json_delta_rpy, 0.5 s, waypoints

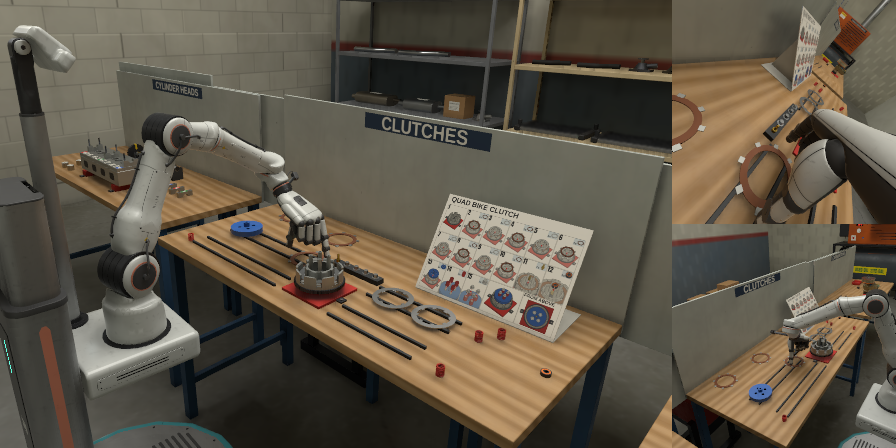R 637 0 54, 1 -1 -100, 25 -97 1, 92, tips 21 -10 177, 21 143 178, 9 62 105, -14 57 94, -30 56 85. Base. Camera -361 -1243 755, 62 69 -36, 75 -66 2

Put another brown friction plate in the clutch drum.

{"arm": {"position": {"x": 5.6, "y": 4.3, "z": -0.2}, "rotation": {"roll": -0.3, "pitch": 0.4, "yaw": -13.4}, "thumb": {"thumb_x": -0.5, "thumb_y": 0.3, "thumb_z": 0.5}, "index": {"index_x": 0.0, "index_y": -0.1, "index_z": 0.0}, "middle": {"middle_x": 0.0, "middle_y": 0.0, "middle_z": 0.1}, "ring": {"ring_x": 0.0, "ring_y": -0.1, "ring_z": 0.0}, "little": {"little_x": 0.5, "little_y": -0.2, "little_z": -0.5}}, "base": {"forward": -0.1, "left": 0.0, "turn_left": 0.0}}
